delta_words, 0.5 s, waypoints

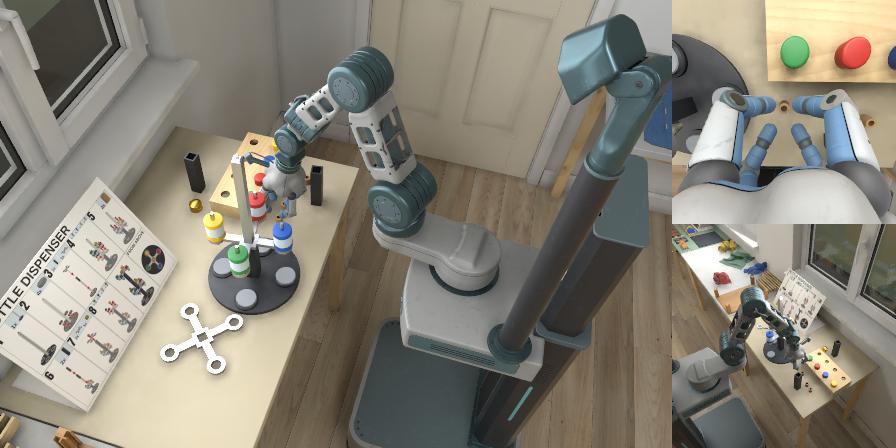R -124 1204 1014, -19 98 5, 86 15 49, 37, tips 0 -28 158, 28 0 157, 0 28 158, -28 0 157. Base. Camera 1281, 2 78 62, 100 -2 0

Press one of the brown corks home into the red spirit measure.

R down 22 near 1 tipaway 0t500500500i500500501m500500500r500500501 B500500500
